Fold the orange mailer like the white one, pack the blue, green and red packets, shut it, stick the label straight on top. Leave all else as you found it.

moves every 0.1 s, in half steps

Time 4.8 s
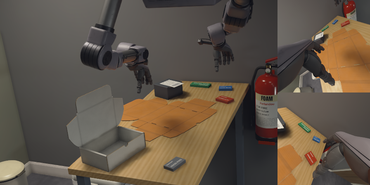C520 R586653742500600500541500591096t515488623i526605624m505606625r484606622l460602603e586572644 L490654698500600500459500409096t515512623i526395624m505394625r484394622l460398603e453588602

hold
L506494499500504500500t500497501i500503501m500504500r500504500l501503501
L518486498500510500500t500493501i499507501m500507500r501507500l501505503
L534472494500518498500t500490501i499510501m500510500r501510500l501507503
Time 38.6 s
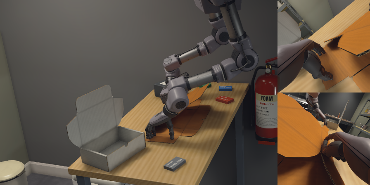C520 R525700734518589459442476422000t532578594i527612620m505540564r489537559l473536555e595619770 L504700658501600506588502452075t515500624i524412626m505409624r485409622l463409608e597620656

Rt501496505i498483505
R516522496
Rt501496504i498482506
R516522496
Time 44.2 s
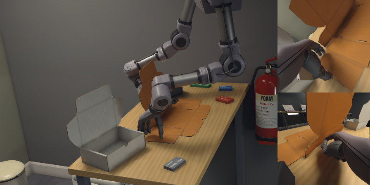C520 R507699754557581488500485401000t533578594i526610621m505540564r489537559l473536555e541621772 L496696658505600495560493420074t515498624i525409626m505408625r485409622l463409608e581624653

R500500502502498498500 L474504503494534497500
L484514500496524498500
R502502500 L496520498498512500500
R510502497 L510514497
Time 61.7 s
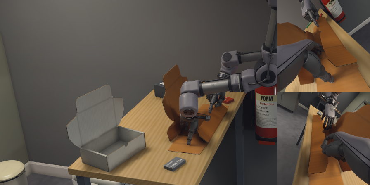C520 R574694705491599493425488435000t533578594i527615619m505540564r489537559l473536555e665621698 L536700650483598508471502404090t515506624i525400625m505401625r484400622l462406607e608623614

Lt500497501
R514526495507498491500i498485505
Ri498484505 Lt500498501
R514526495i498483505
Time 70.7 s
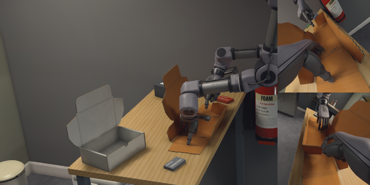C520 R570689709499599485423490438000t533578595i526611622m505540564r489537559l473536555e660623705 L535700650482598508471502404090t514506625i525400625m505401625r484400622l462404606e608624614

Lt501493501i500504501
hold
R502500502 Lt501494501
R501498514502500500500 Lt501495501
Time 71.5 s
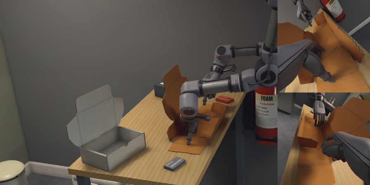C520 R570688721498599488420491441000t533578595i526611622m505540564r489537559l473536555e662623716 L535700650482598508471502404090t514506625i525400625m505402625r484400622l462404606e608624614

R500518597513518505500 Lt501497501
R494524595514518503500 Lt501497501
R481522584510516501500
R451522565506512499500 Lt501495501i500503501m500501500
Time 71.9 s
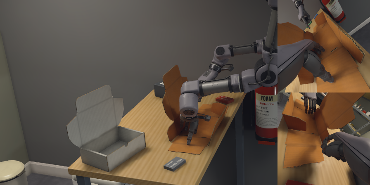C520 R567692741495600496413494450000t533578595i526611622m505540564r489537559l473536555e661621729 L535700650482598508471503404091t514506624i525400625m505401625r484400622l462404606e608624614

R426522542502508498500 Lt501494501i500504501
R437512494
R473502453
R522494443502498500500 Lt501495501i500503501
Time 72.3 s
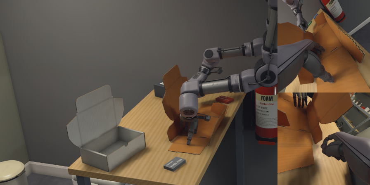C520 R555695741496600497412495453000t533578595i526611622m505540564r489537559l473536555e648623726 L535700650482598508471502404090t514506624i525400625m505402625r484400622l462404606e608624614

R560486460504496502500 Lt501496501
R570484459505490506500 Lt501497501
R558486442505486508500 Lt501497500i500503500
R529490429505486508500i500500499 Lt501496501
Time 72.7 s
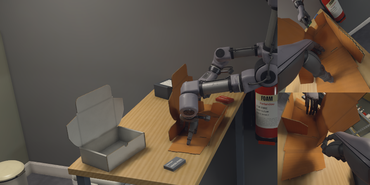C520 R567691730492600500415493448000t533578595i526610622m505540564r489537559l473536555e662623717 L535700650483598508471503404090t514506624i525400625m505402625r484400622l462404606e608624614

R504496421503488508500i500500499 Lt501495501i500503501
R478502426499498508500 Lt501495501
R463510433495508509500i500502499 Lt501497501i500503501
R455512452493514509500 Lm500499500
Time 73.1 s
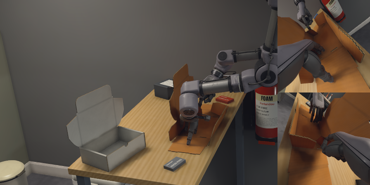C520 R563692714486599500417488446000t533578595i526608621m505540564r489537559l473536555e660623701 L535700650482598508471502404090t514506624i525400625m505402625r484400622l462404606e608624614

R454514469491516507500 Li500502500
R470510485492510503500 Lt501496501i500503501m500500501
R490504497 Lt501494501i500504501m500501500
Lt501493501
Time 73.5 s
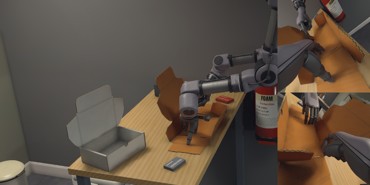C520 R556693710483598496413483453000t533578595i526609621m505540564r489537559l473536555e654623698 L535700650482598508471502404090t514506625i525400625m505402626r484400622l462404606e608624614

Lt501491501i500506501m500502499
Ri500501500 Lt501492501i500505501m500501500
Lt501494501
R512498499502498500500 Lt501495501i500504501m500499500
R524494496504496500500i500501500 Lt501496501
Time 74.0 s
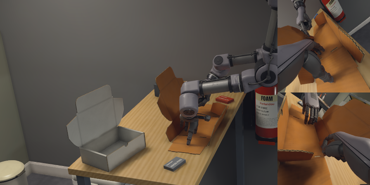C520 R556693710483598496414483453000t533578595i526610621m505540564r489537559l473536555e655623698 L535700650482598508471502404090t514506624i525399625m505403625r484400622l462404606e608624614

R544484495506490497500i500501500 Lt501497501i500503501m500498500
R558474498510484495500i500501500
R553456503507484493500 Lt501498500
R535440504504490496500i500499500
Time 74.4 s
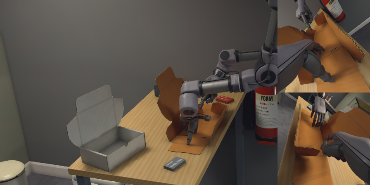C520 R566687709485599500418488444000t533578595i527611621m505540564r489537559l473536555e663621695 L535700650482598508471502404091t514506624i525400625m505401625r484400622l462404606e608624614

R519444506502494498500 Lt501497501
R508460503 Lt501497501
R502480502
hold
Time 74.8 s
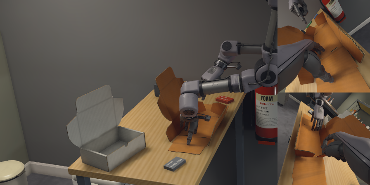C520 R568678709486599500419489442000t533578595i526610621m505540564r489537559l473536555e665620693 L535700650482598508471502404091t514506624i525400625m505401625r484400622l462404606e608624614

hold
R498502516498498502500
R492502535496496504500
R484504562491494507500
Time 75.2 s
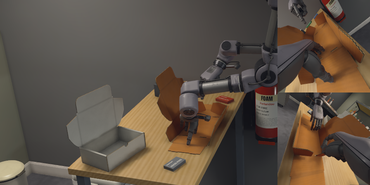C520 R567678713485599499420487441000t533578595i526610621m505540564r489537559l473536555e665621699 L535700650482598508471502404091t514506624i525400625m505401625r484400622l462404606e608624614

R478504581485490512500
R474500597479486514500
R472500599478486516500
R466500596478486516500
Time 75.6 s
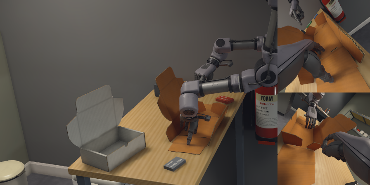C520 R561678731476596484428471437000t533578595i526610621m505540564r489537559l473536555e663620732 L535700650482598508471503404091t514506624i525400625m505401625r484400622l462404606e608624614

R457502593477486514500
R443504572479490514500
R438506543481492512500
R453504493
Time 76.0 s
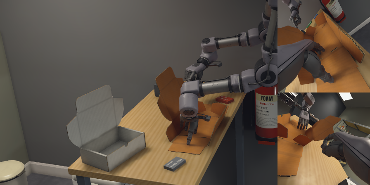C520 R549679745468589468438455437000t533578595i526610621m505540564r489537559l473536555e645616749 L535700650482598508471502404091t514506624i525400625m505401625r484400622l462404606e608624614

R476500458
R511498453500500500500
R535494470
R546492481
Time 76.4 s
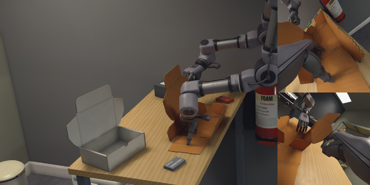C520 R548678737468588466438453437000t533578595i526610621m505540564r489537559l473536555e647618744 L535700650482598508471502404091t514506624i525400625m505401625r484400622l462404606e608624614

R548492483
R548492483
R545492483
R529494489i500501500
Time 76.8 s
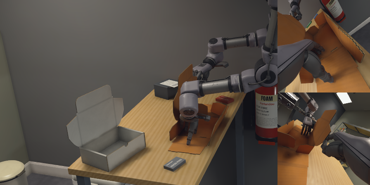C520 R558676733468588466438453437000t533578595i526610621m505540564r489537559l473536555e659617744 L535700650482598508471502404091t514506624i525400625m505401625r484400622l462404606e608624614

R508500499
R477504514
R457506529
R467504552
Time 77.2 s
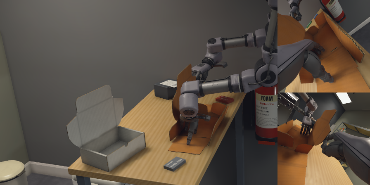C520 R554677736468588466438453437000t533578595i527611621m505540564r489537559l473536555e654617745 L535700650482598508471502404091t514506624i525400625m505401625r484400622l462404606e608624614

R495502565i500499500
R512502557
R514502535 Lt501498501
R510502517
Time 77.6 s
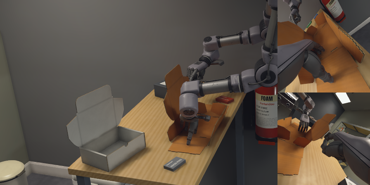C520 R554677747468588466438453437000t533578595i526610621m505540564r489537559l473536555e651614752 L535700650482598508471503404091t514506624i525400625m505401625r484400622l462404606e608624614

Lt501497501
Lt501493501i500504501m500501500
Lt501490501i500506501m500502500
R506500499
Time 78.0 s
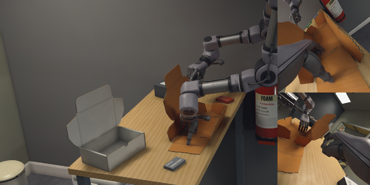C520 R554677747468588466438453437000t533578595i526610621m505540564r489537559l473536555e651614753 L535700650482598508471502404090t514506624i525399625m505402625r484400622l462404606e608624614

R515500488500502498500 Lt501491502
R523500473502502496500 Lt501493501i500505501
R535496450503504492500 Lt501495501m500499500
R543492429505504487500 Lt502496501i500504501
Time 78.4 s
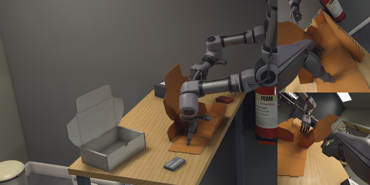C520 R558676741470590468436456437000t533578595i526610621m505540564r489537559l473536555e657615749 L535700650482598508471502404090t514506624i525399625m505403625r484400622l462404606e608624614

R543490415507504485500 Li500503501
R535490410510506483500 Lt502497501m500499500
R541502413514508482500
R552518420515508486500 Lt501498501
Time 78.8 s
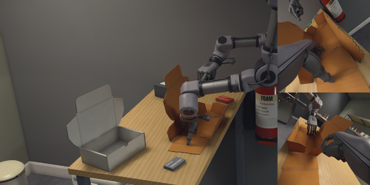C520 R567675722480595476428469438000t533578595i526610621m505540564r489537559l473536555e668619730 L535700650482598508471502404091t514506624i525399625m505402625r484400622l462404606e608624614

R563534433513508491500
R568542443509510491500 Lt501497501
R573546450507510493500 Lt501493501i500505501m500501500
R573546452508510497500 Lt501489501i500507501m500502500
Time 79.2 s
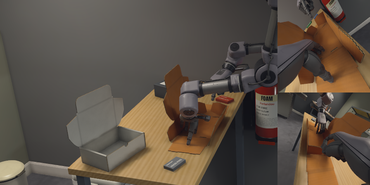C520 R581684709484597484422478441000t533578595i526610621m505540564r489537559l473536555e678618708 L535700650483598508471503404090t514506625i525400625m505402625r484400622l462404606e608624614

R576548454508508497500
R570546460506508497500 Lt502490501i500506501
R544530477506506497500 Lt502493501i500506501m500499500
R513512493504504498500 Lt502494501i500505501
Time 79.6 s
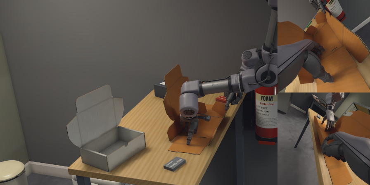C520 R594692701485598490418482445000t533578595i526610621m505540564r489537559l473536555e686612695 L535700650482598508472502404090t513506624i526399625m505403625r484400622l462404606e608624614

R488498505 Lt502495501
R477492512 Lt502496501i500504501m500499500
R481492512 Lt502497501
Li500503501
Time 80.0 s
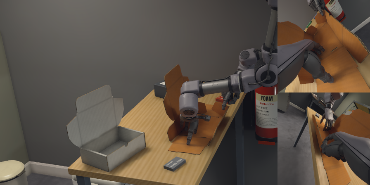C520 R590691702485598490418483446000t533578595i526610621m505540564r489537559l473536555e683614695 L535700650482598508471502404091t514507624i525399625m505402625r484400622l462404606e608624614

R514502497 Lt501497501m500499500
R525506491
R525508491 Lt501498501
R515506494 Li500502501
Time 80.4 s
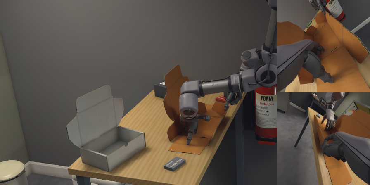C520 R593692701485598490418483446000t533578595i526610621m505540564r489537559l473536555e685612694 L535700650482598508471502404091t514507624i525399625m505401625r484400622l462404606e608624614

R510502497
hold
R504500502 Lt501495501i500504501m500501500
R504502502 Lt501493501
R504500502 Lt501492501i500505501
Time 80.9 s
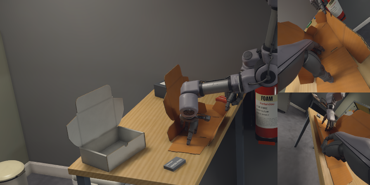C520 R594693701485598490418483446000t533578595i526610621m505540564r489537559l473536555e686612694 L535700650482598508471502404091t514506624i525400625m505402625r484400622l462404606e608624614

R501488508502496500500 Lm500501500
R500472516504492500500 Lt501494501i500504501
R493452529508486497500 Lt502496501
R491438545512480497500 Lm500499500
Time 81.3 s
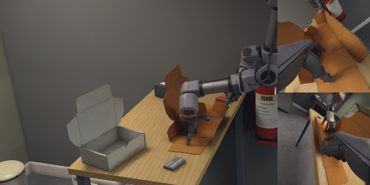C520 R593687704487599493421485441000t533578595i526610621m505540564r489537559l473536555e686612696 L535700650482598508471502404090t513506624i525399625m505402625r484400622l462404606e608624614

R489448568514478497500 Lt502497501i500503501
R493472583516480496500
R493498589516486498500 Lt501498501
R497522589514492499500
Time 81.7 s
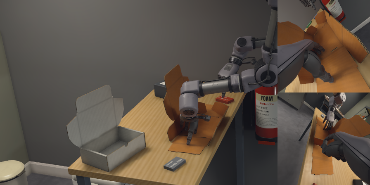C520 R591680721489599502430494429000t533578595i526610621m505540564r489537559l473536555e686614715 L535700650482598508471502404091t514506624i525400625m505402625r484400622l462404606e608624614

R501536588512496497500 Lt501497501
R503540586510498497500 Lt501493501i500504501m500501500
R505544588512498497500 Lt502491501i500505501
R507542588512498497500 Lt502490501i500506501
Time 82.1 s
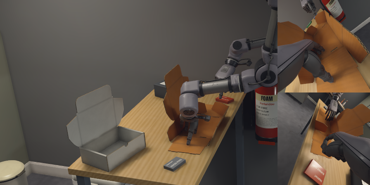C520 R591688740491599510432501427000t533578595i526610621m505540564r489537559l473536555e682613733 L535700650482598508471502404090t513506624i525399625m505402625r484400622l462404606e608624614

R507532588512498497500 Lt502491502
R507520584512498497500 Lt502494501i500505501
R505508566510498497500 Lt502495501
R505500544508498497500 Lt502496501i500504501m500499500
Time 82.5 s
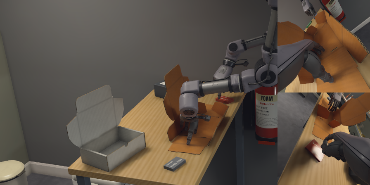C520 R591693757493598517433508426000t533578595i526610621m505540564r489537559l473536555e679610744 L535700650482598508471502404091t514506624i525399625m505402625r484400622l462404606e608624614

R504498522 Lt501497501i500503501
hold
hold
hold
Rt500498503i500501499m500500501
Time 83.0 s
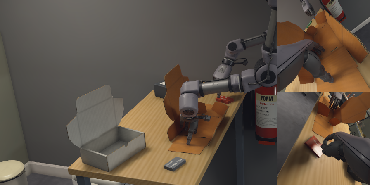C520 R592693760494598519434510426000t533578595i526610621m505540564r489537559l473536555e678610746 L535700650482598508471502404091t513506624i525399625m505402625r484400622l462404606e608624614

Rt499480521i501507496m500502515r500499506l500499501
R504500502t494440533i502515491m500521540r500505529l501499517
Rt486406517i502514490m500560547r498537552l496521545
Rt484409491i502514488m500583526r493586539l487567542
